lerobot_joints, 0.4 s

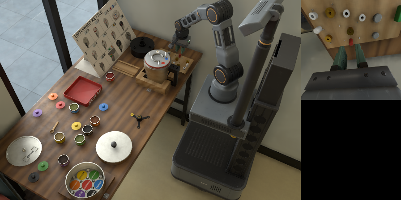R joints 31 20 120 0 41 -117, 390 -198 79, 0 0 -100, 100 -8 0, 24. Torso joints 432. Base. Camera -59 1211 1420, 26 -57 -78, -91 -42 0
{"j1.pos": 31.0, "j2.pos": 19.5, "j3.pos": 119.8, "j4.pos": 0.1, "j5.pos": 40.8, "j6.pos": -116.6, "grip.pos": 26, "t1.pos": 432.0, "forward.pos": 0.0, "left.pos": 0.0, "turn_left.pos": 0.0}

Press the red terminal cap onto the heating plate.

{"j1.pos": 31.0, "j2.pos": 20.4, "j3.pos": 120.1, "j4.pos": -0.1, "j5.pos": 39.5, "j6.pos": -116.4, "grip.pos": 26, "t1.pos": 431.9, "forward.pos": 0.2, "left.pos": 0.0, "turn_left.pos": 0.0}
